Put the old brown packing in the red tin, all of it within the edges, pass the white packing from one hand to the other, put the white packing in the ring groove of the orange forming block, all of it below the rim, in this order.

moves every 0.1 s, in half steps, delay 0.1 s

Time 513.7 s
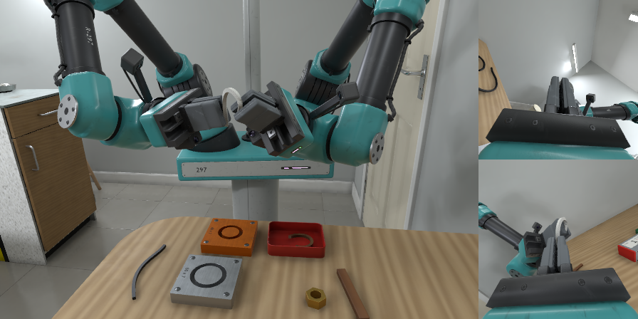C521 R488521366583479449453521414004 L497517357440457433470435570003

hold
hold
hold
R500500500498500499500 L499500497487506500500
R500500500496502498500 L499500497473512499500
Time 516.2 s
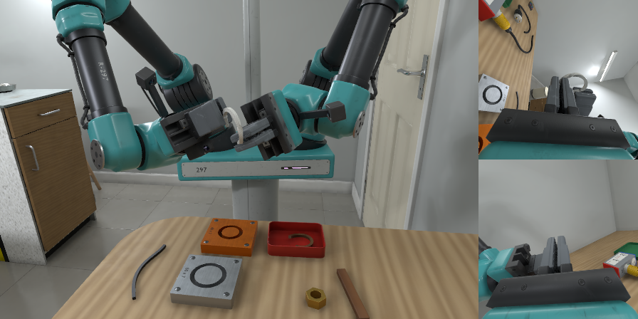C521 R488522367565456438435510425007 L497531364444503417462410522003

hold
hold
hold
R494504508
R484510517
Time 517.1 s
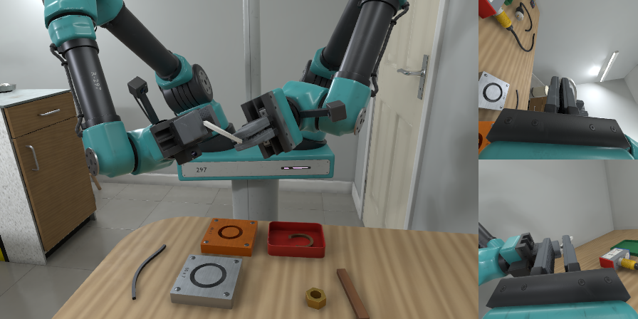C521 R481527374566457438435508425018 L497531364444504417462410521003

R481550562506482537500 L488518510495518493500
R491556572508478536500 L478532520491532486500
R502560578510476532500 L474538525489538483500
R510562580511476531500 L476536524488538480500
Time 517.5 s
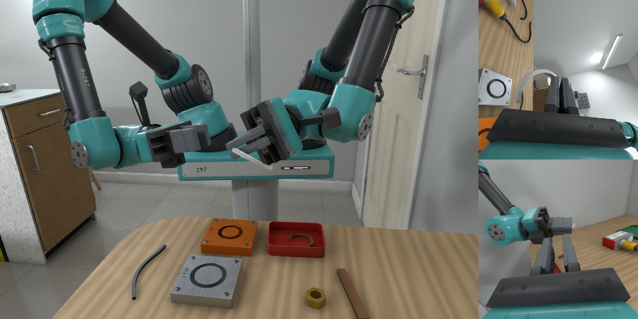C521 R478538389582479447445497416018 L493536367432505427460414531003

R515562583512474529500 L480536521486538479500
R517562584511472526500 L480534521484538478500
R522562584511472522500 L481534519484536478500
R524560583510472519500 L484532518482534479500
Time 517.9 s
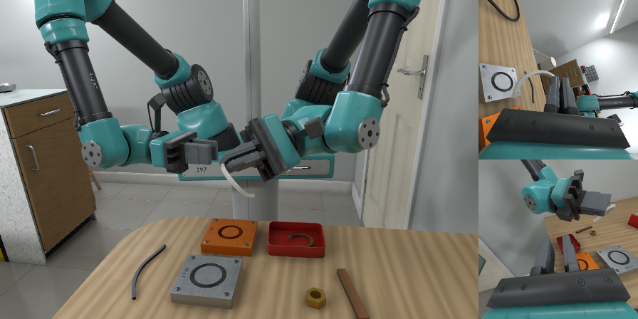C521 R481552406593500463463495407018 L489543372415510448459425552003

R529560583511470517500 L486530518482534479500
R528558580510470516500 L486528518481534476500
R525546565508476511500 L487528516481532476500
R517532545507484508500 L488528514481532476500
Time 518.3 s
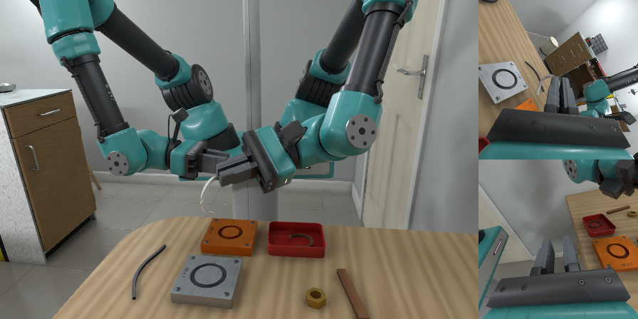C521 R487564423598514483483499401018 L486550376407519469464441572003

R509518525504490505500 L491528513479532475500
L492526511479532475500
R502500501 L492526511479530475500
L493526510480530474500
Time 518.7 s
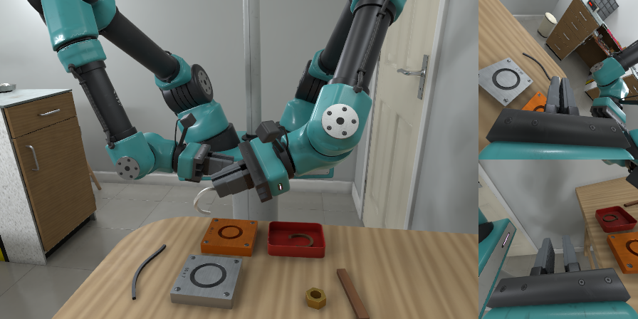C521 R489567428598516489489501401018 L484556379406532487474459588003

L495524509479530475500
L495524509479530475500
L497524510477530475500
L496522507477530475500
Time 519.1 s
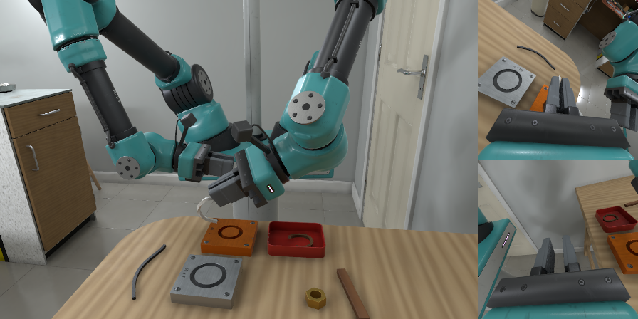C521 R489567428598516489489501401018 L483562381412548502489478597003

L500522504477530475500
L500522504477530475500
L500520504477530475500
L501518503478528477500
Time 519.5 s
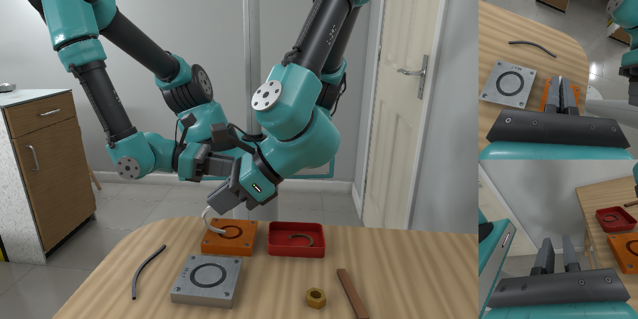C521 R489567428598516489489501401018 L483566382425565510510495599003

L502516501482524482500
L502512501487516486500
L501506503493508492500
hold
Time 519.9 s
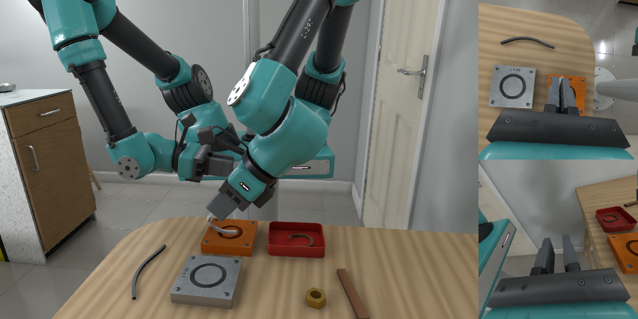C521 R489567428598516489489501401018 L483569382435575513525505597003

L500500500
hold
L500500500500502500500
L502498501504508502500
L502496501506516505500
L502494501508526506500
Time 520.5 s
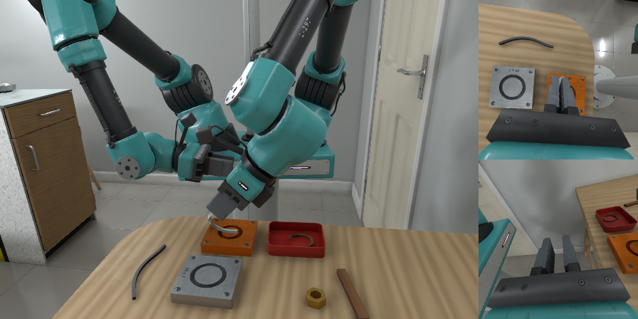C521 R489567428598516489489501401018 L484569382436575515528504596003

L503494504510530507500
L503494504511532508500
L504494505511532510500
L505494503511532510500
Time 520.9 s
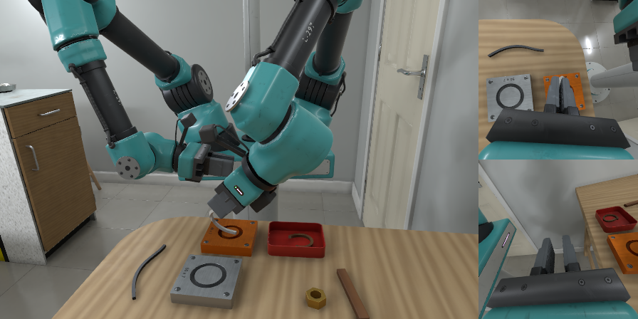C521 R489567428598516489489501401018 L484568383437570534547500588003

L507496504513532509500
L507498504511532508500
L507498504511532508500
L507498504511532508500
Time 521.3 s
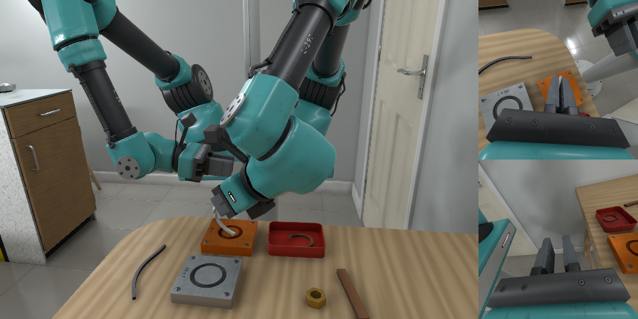C521 R489567428598516489489501401018 L486567383443562554567497574003

L509500505511534508500
L509500505511534508500
L509500505511532508500
L512502504511532508500
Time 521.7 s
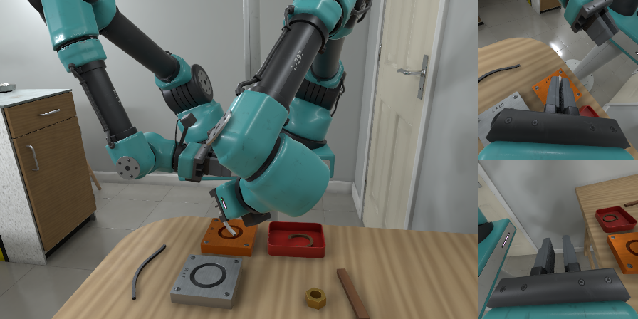C521 R489567428598516489489501401018 L488566384455554572584496555003

L513502505511532508500
L512502504511530508500
L511504506510526507500
L509504505506520505500
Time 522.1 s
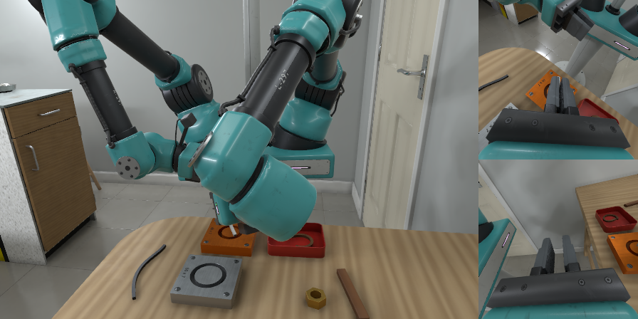C521 R489567428598516489489501401018 L490566385471545584594498534003

L505502503504514505500
L502502501504508502500
hold
hold
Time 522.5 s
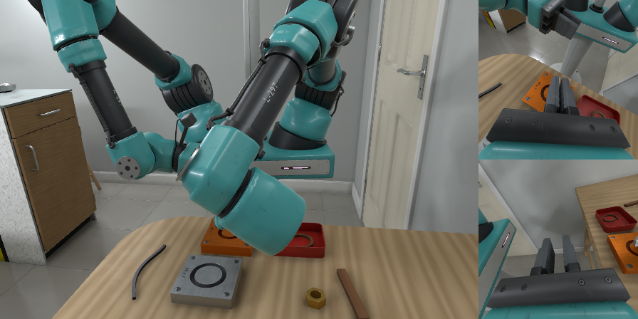C521 R489567428598516489489501401018 L492567386479540589597500523003

L504496502505494503500
L504494505512488504500
L508494506514486503500
L510494507514486503500
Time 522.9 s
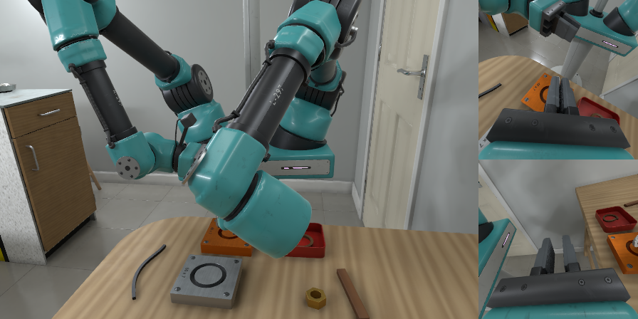C521 R489567428598516489489501401018 L492567386475536590596500527003

L510498507510490503500
L510502507
L506504505502500501500
L504504502
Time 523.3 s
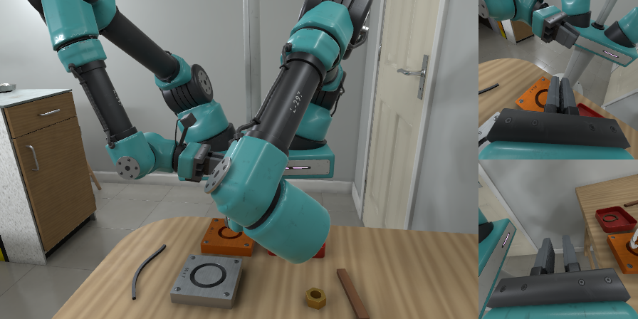C521 R489567428598516489489501401018 L494566388468530590594500533003

L500506500
L500508500
L500508500
L500508500
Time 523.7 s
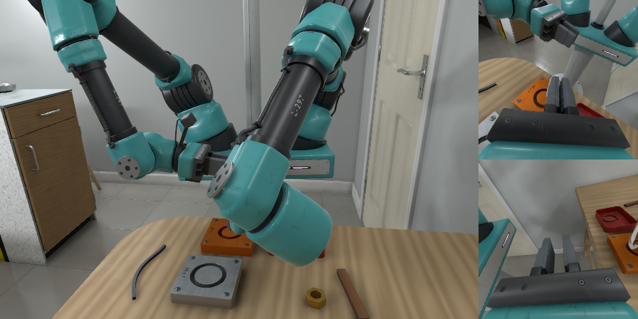C521 R489567428598516489489501401018 L495567388469529590594500533003

L500508500
L500508500
hold
hold
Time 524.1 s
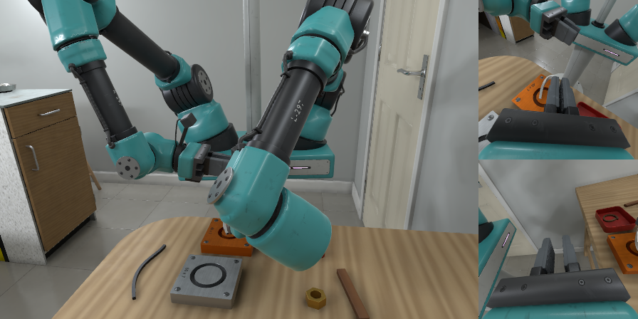C521 R489567428598516489489501401018 L495569388469529590594500533003

hold
L496504500498494499500
L492508498498490499500
L492508498498492499500
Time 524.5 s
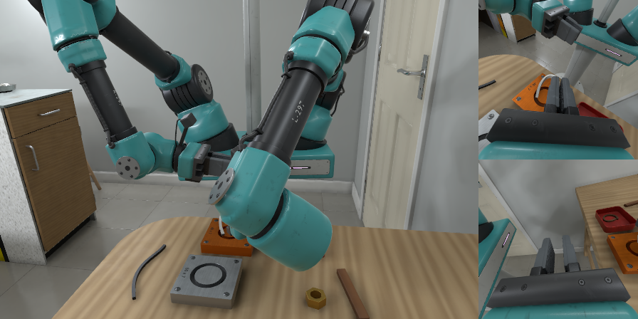C521 R489567428598516489489501401018 L494570388466530589593500536003

L494510499498494499500
L496508498496496498500
L497506496496500498500
L497504496494504499500
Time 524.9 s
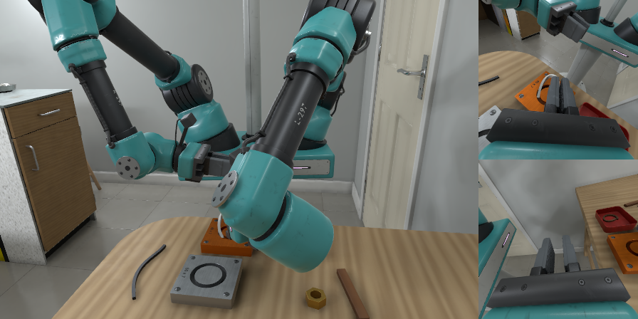C521 R489567428598516489489501401018 L493572388463532587592500539003

L499504497492508498500
L501502494490512497500
L501502494491516495500
L500502496495510497500
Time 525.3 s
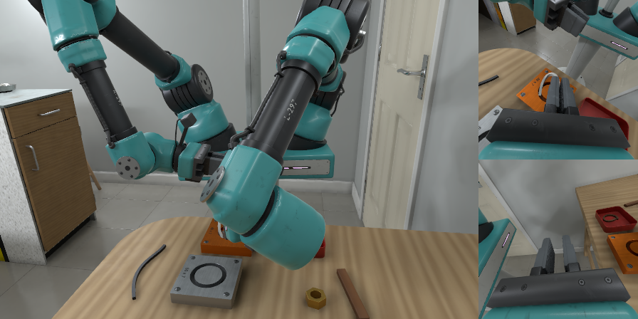C521 R489567428598516489489501401018 L493572386470538588595500532003

L501502498498504499500
hold
L499500502
L499500502500502500500
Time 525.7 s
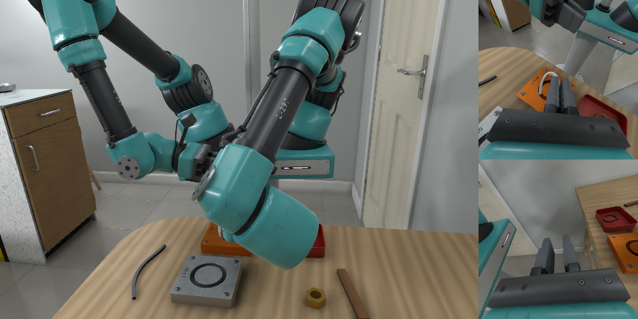C521 R489567428598516489489501401018 L493572386473539588596500529003

L500502500496514500500
L500506500490526497500
L502506501488532498500
L503506499489532499500
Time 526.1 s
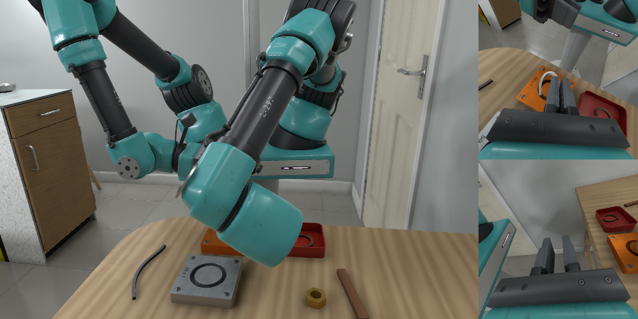C521 R489567428598516489489501401018 L493573386485544589599500516003

L503506499489532499500
L502506501489534499500
L502506501491532500500
L501506498493532501500
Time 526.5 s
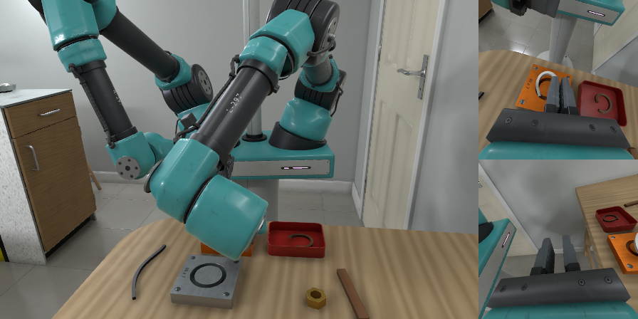C521 R489567428598516489489501401018 L494574386507551586600500492003

L501504498492530503500
L501504498492530503500
L501504498493530501500
L499504497495530502500
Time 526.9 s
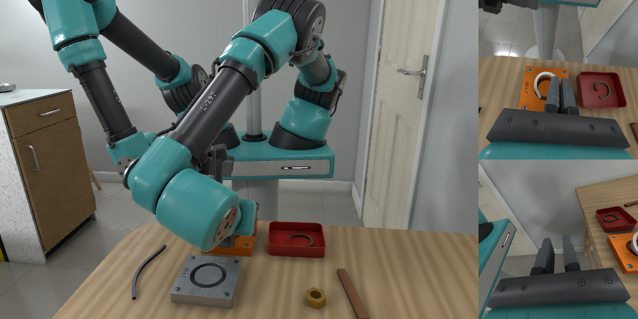C521 R489567428598516489489501401018 L494575385525555579595500470003

L496504498495528502500
L496504498496528503500
L495502497496528503500
L493502496496528503500
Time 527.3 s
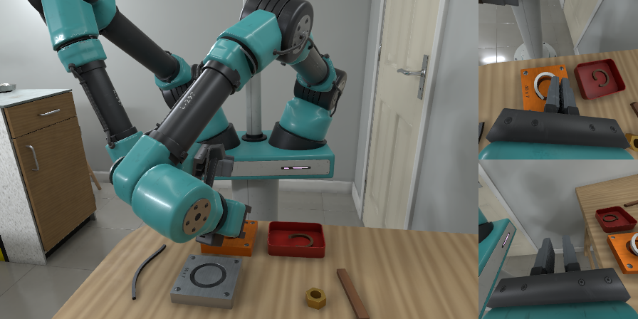C521 R489567428598516489489501401018 L493576385540558571587500450003

L490504497497526501500
L491504495497524501500
L495502497499516502500
L498500499500506500500
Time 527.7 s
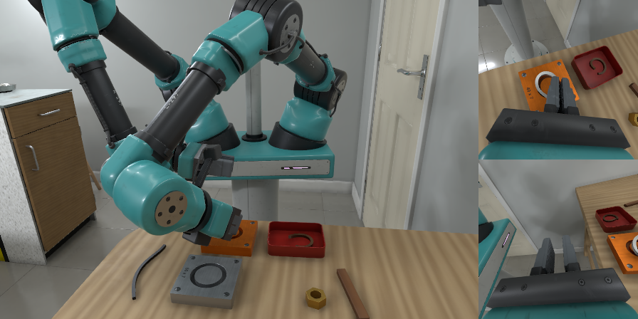C521 R489567428598516489489501401018 L491577384552560561576500435003

L500500500
hold
L500500500500502500500
L496502500500516500500
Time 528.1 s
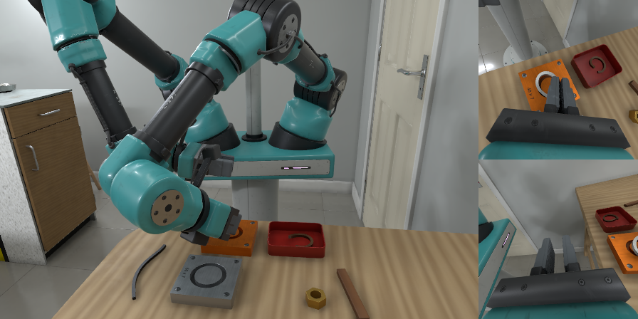C521 R489567428598516489489501401018 L491577384553560560575500434003

L490504502500530500500
L487504500500536500500
L489504499499536502500
L489504499499534502500
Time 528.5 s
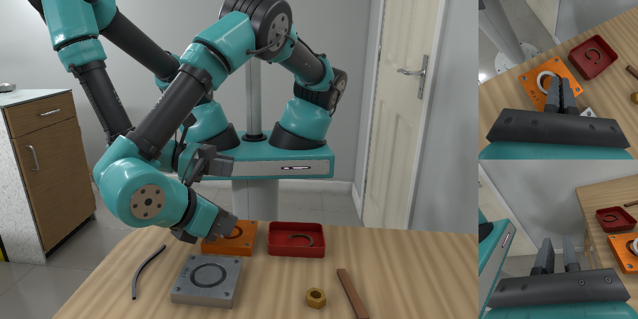C521 R489567428598516489489501401018 L489577384564560548559500420003

L491502500499530502500
L491504500499528502500
L491504500499526502500
L493502501499522502500
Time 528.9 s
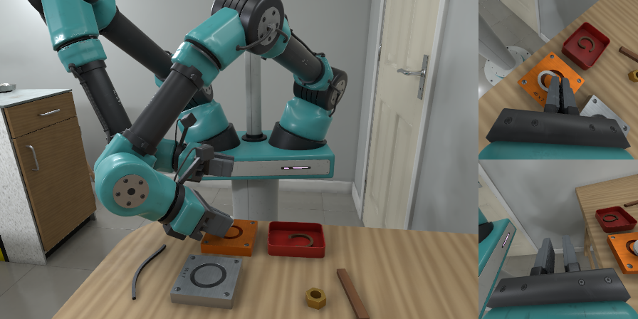C521 R489567428598516489489501401018 L487578384573561532540500408003

L496502500499518502500
L496502498499514502500
L496502500499512502500
L498502499499508502500
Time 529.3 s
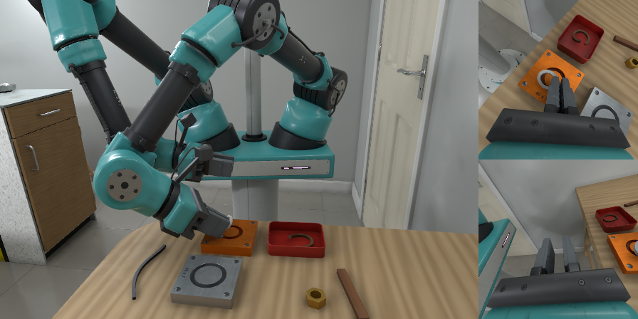C521 R489567428598516489489501401018 L486579384575562522527500404003

L498502499499506502500
L500502500499502502500
L500500500498500504500
L503500499500496504500
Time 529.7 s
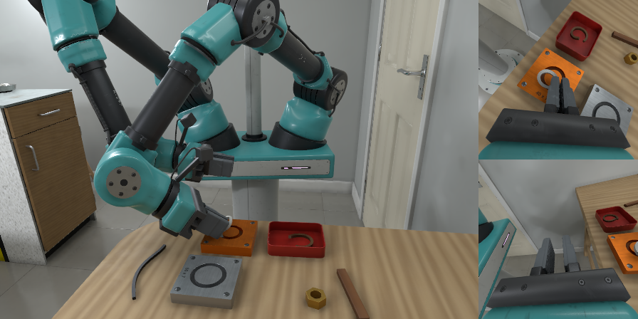C521 R489567428598516489489501401018 L486579384575563519524500403003

L503500499500494504500
L504502500498494504500
L504502500497494505500
L507502499498490508500
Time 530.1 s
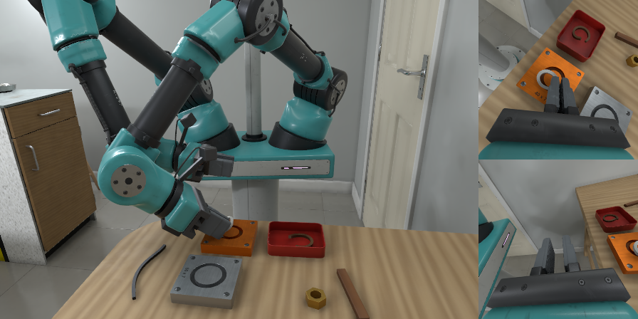C521 R489567428598516489489501401018 L487579384572566521528500404003

L507502499498488508500
L510502498498486508500
L510500498496484507500
L512500499496480507500
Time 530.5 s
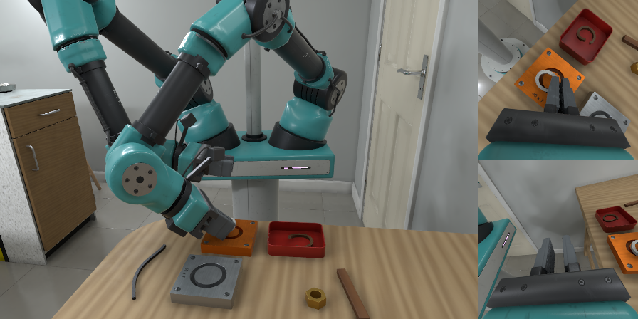C521 R489567428598516489489501401018 L489580383566570526537500407003

L512502499496478507500
L514502498495476509500
L514500498495474509500
L514500498495470509500
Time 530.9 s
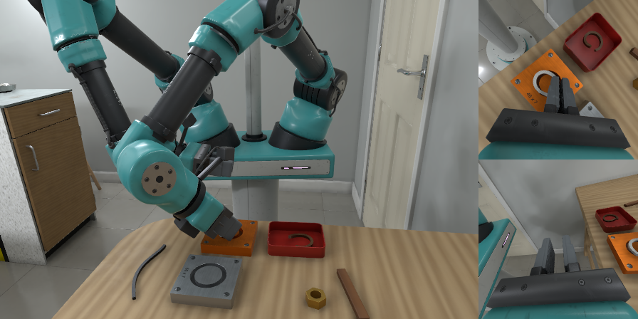C521 R489567428598516489489501401018 L491580383557575534552500415003

L514502498494470508500
L509502500495482504500
L502500501499494502500
hold
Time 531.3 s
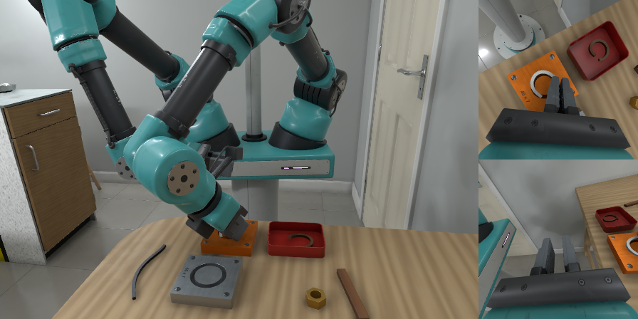C521 R489567428598516489489501401018 L494580383547579540565500424003

hold
R495500488493500505482
R490502477485500508500
R484502467477498510500
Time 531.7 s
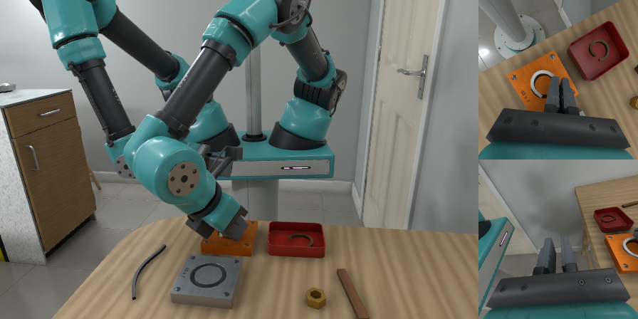C521 R488567426598518489489497401008 L494580383547579540565500424003

R482502461473498513500
R482502457469498516500
R483502455467498516500
R485504456467498516500
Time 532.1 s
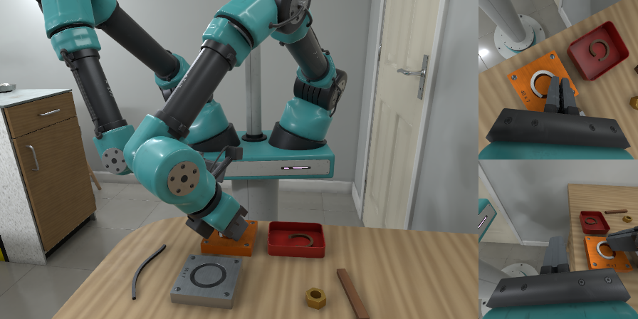C521 R484568418596525485492475404000 L494580383547579540565500424003

R488506458467498516500
R489506460466500518500
R489506460467500516500
R491506461467498516500
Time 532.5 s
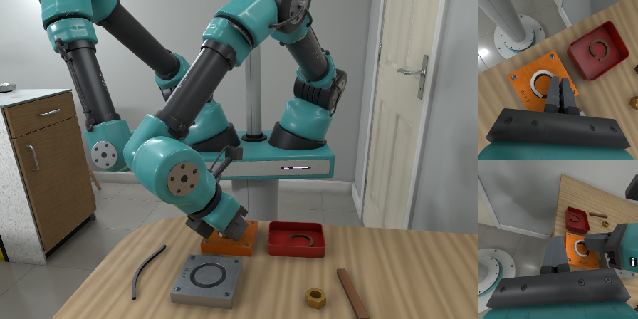C521 R482569409592533479498450413000 L494580383547579540565500424003

R494508465467498516500
R497508467467498516500
R498510470467498516500
R501510471467500516500
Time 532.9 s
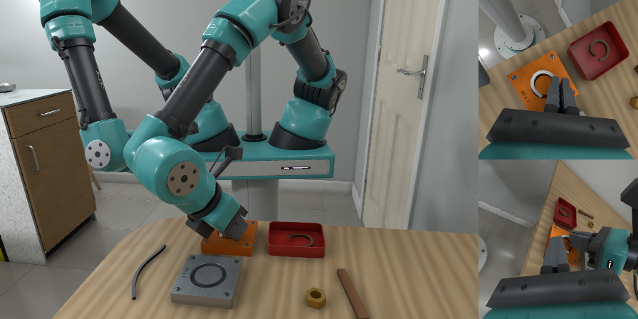C521 R480571401588538471507430428000 L494580383547579540565500424003

R501510471467500516500
R505510473467498516500 L500500500498498504500
R506512476467498516500 L500500500495498504500
R509514478467498516500 L499500497495498506500
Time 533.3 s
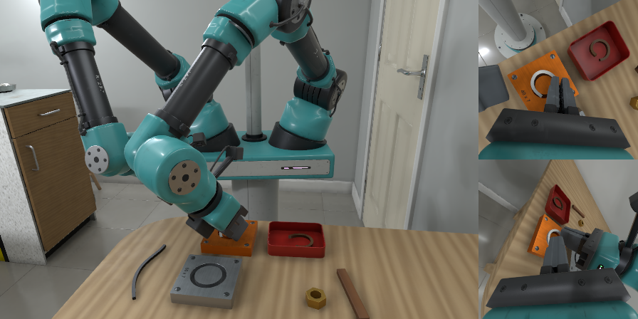C521 R481573395583540462517416449000 L494580383545580540566500425003

R511514479468498517500 L498500499495500506500
R512512481469498516500 L498500499495498506500
R512510486473498513500 L498500499495498506500
R509510491478500511500 L499502497495498506500
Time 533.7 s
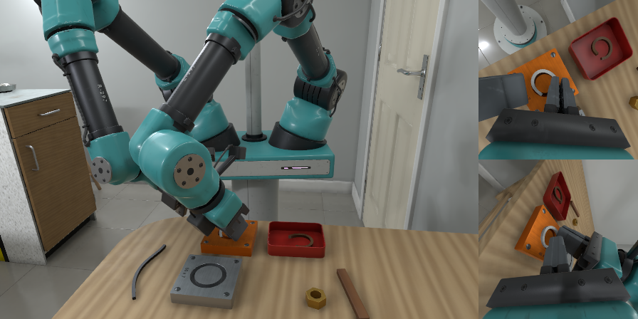C521 R483576390579540454528409470000 L493580383541583537567500426003

R508508493485500508500 L498500499495498506500
R503504495492500503500 L498500499
R501500498
hold
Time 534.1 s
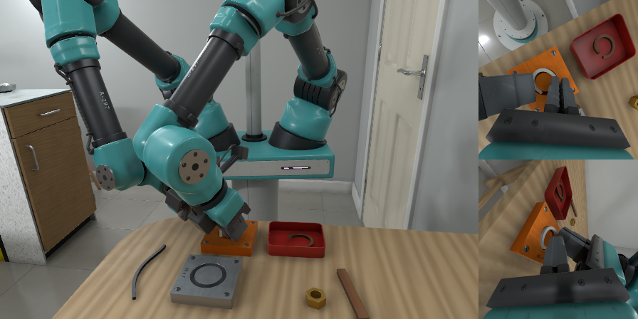C521 R485577389577539450533408479000 L493580383538586535568500426003

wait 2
R501504498
R503508499
R503512499
R504512497
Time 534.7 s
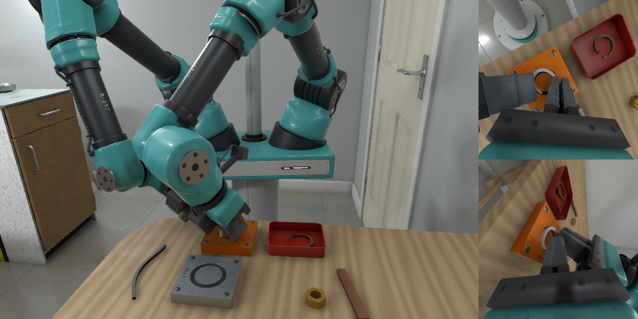C521 R485578389577539450533408478000 L493580383538586535568500426003

R503510499
R502508501
R500508500
R500508500
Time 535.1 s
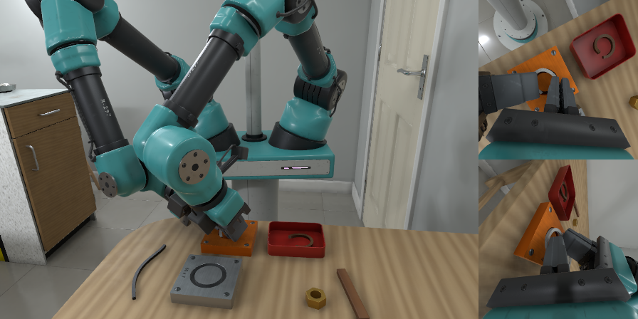C521 R486580389577539450533408478000 L493580383538586535568500426003

hold
R500504500
R500504500
R500504500
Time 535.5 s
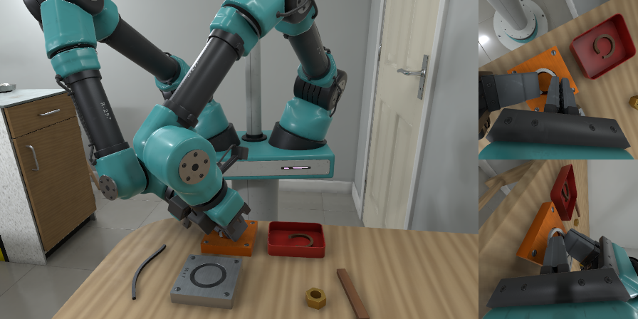C521 R486581389577539450532408478000 L493580383538586535568500426003

R500504500
hold
R500500500
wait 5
L500502500489502512500
